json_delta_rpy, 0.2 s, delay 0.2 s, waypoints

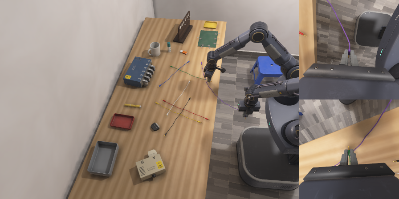R 530 -294 32, 1 -1 -100, 38 92 0, 7. L 333 45 106, 0 0 -100, -100 -2 0, 7. Base. Camera 666 850 1372, 17 -57 -80, -99 -12 -12

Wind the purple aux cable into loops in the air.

{"right": {"position": {"x": 3.1, "y": -0.9, "z": 18.1}, "rotation": {"roll": -0.1, "pitch": 0.5, "yaw": 0.1}, "grip": 0.00}, "left": {"position": {"x": 6.3, "y": 5.3, "z": 27.5}, "rotation": {"roll": -0.2, "pitch": -0.1, "yaw": -0.3}, "grip": 0.00}}
